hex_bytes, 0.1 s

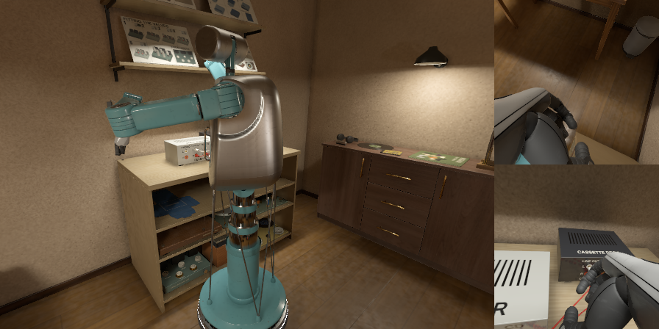R -141 246 1660, -45 88 -17, -18 10 98, 13, tips 17 27 107, 17 67 108, 6 43 74. L -546 250 1049, -38 68 62, 0 -67 74, 13, tips 17 -27 106, 18 -67 108, 7 -44 74. Base. Camera 1276, 0 29 96, 100 -1 0

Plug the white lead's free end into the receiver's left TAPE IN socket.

81B77C82285C805728DD6800800800800800800800800800800800800800800800DC9800800800800800800800800800800800800
